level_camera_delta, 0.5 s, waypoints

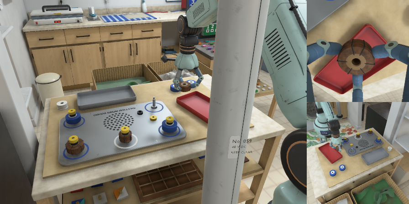R 130 416 843, 0 100 0, 68 0 74, 49, tips 0 -35 139, 27 15 133, -28 15 134. Base. Camera 524, 0 50 86, 100 0 0

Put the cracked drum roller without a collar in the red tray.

R569546513500514500485t500509497i490494496m511494496 B500500500
